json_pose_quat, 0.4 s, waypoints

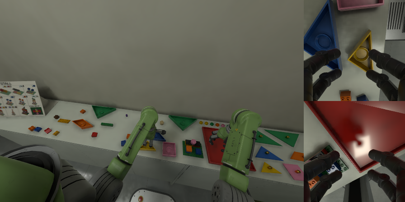R 439 -328 114, 0 1 -100, -53 -85 0, 44, tips 18 -30 146, 18 30 146, -18 29 146, -18 -29 146. L 406 81 86, 0 0 -100, -100 5 0, 42, tips 19 29 146, 18 -29 146, -18 -29 147, -18 28 146. Base. Camera 113 12 723, 71 13 -70, 18 -98 0
{"right": {"position": [0.439, -0.328, 0.114], "rotation": [0.002, -0.962, 0.274, 0.003], "gripper": 0.044, "thumb": [0.018, -0.030, 0.146], "index": [0.018, 0.030, 0.146], "middle": [-0.018, 0.029, 0.146], "ring": [-0.018, -0.029, 0.146]}, "left": {"position": [0.406, 0.081, 0.086], "rotation": [0.003, -0.690, 0.724, 0.000], "gripper": 0.042, "thumb": [0.019, 0.029, 0.146], "index": [0.018, -0.029, 0.146], "middle": [-0.018, -0.029, 0.147], "ring": [-0.018, 0.028, 0.146]}, "base": [0.000, 0.000, 0.000]}

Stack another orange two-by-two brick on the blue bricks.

{"right": {"rotation": [0.000, -0.962, 0.273, 0.002]}, "left": {"rotation": [0.003, -0.690, 0.724, -0.001]}, "base": [0.002, 0.106, 0.000]}
